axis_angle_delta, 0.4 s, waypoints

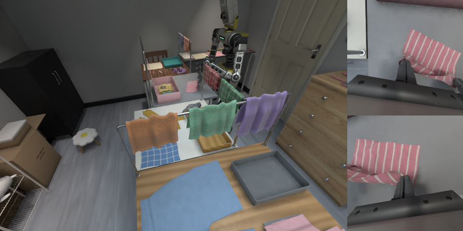R 325 -25 847, 43 -1 -90, -1 -100 0, 2. L 389 166 886, 34 -6 -94, -18 -98 0, 1. Base. Camera 885 1452 1583, -12 -76 -64, -98 21 -6

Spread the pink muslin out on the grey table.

right position: -3.0 1.1 -0.9; rotation: -0.06 1.00 -0.02 7.0; gripper: 0.3
left position: -4.1 1.6 -1.8; rotation: 0.28 0.96 0.00 3.2; gripper: 0.0
base: 0.0 0.0 0.0
